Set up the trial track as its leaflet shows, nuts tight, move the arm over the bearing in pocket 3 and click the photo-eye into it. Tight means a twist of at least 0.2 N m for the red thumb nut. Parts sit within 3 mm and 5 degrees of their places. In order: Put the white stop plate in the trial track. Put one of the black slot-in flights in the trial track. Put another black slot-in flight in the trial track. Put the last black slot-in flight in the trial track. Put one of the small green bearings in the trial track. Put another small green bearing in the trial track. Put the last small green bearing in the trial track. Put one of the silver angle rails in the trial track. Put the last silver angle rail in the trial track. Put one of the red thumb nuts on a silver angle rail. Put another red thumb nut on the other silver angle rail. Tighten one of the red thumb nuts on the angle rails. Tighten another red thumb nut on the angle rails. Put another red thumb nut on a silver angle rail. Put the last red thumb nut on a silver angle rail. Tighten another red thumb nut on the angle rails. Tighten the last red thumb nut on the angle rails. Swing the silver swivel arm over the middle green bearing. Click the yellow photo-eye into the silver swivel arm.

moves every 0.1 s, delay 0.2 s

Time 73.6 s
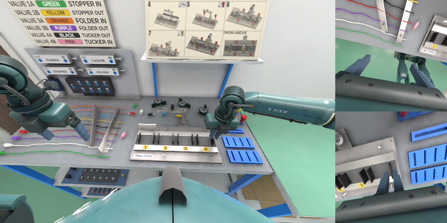C544 R553612324500600500600500498013e617546286 L423581303500600500600500498110e370534251 E502544

R500500499e501513500 Le501517504
Re501513500 Le501516504
Re500513500 L500500501e502515505
Re500513500 Le502515505
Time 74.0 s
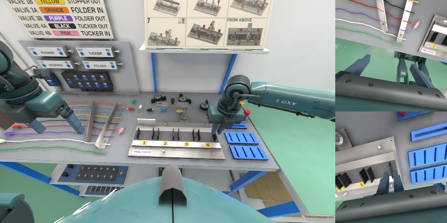C544 R553603323501600500600499498013e617543286 L423572303500600500600500498110e370533252 E502544

Re500512500 Le502514505
Re500510500 Le502512504
hold
R500501500e499508501 Le501509503
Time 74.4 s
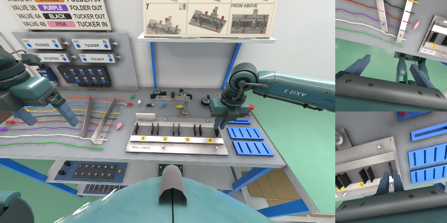C544 R553594324501600500600499497013e618539286 L423563303500600500600500498110e371530254 E502544

Re500507500
L500502500
hold
hold
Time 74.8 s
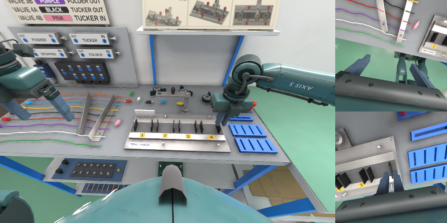C544 R553590323501600500600499498013e618538286 L423558303500600500600500498110e371529255 E502544

hold
hold
hold
R501500511500499500505
R502499525500498500500
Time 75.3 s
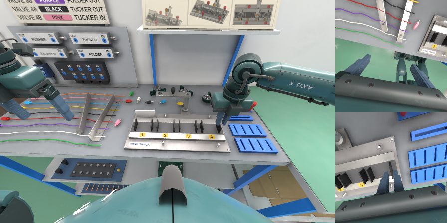C544 R553590324501600500600499497013e618538286 L423558303500600500600500498110e371529256 E502544

R503501539499498500500
R504503548500497500504
R506504553500497500500
R507504554500497500503
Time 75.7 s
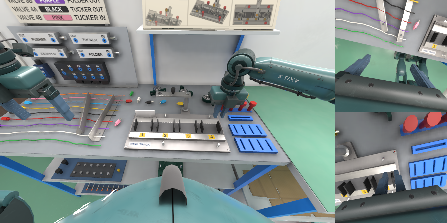C544 R554590335501600499600499500021e614538289 L423558303500600500600500498110e371529256 E502544

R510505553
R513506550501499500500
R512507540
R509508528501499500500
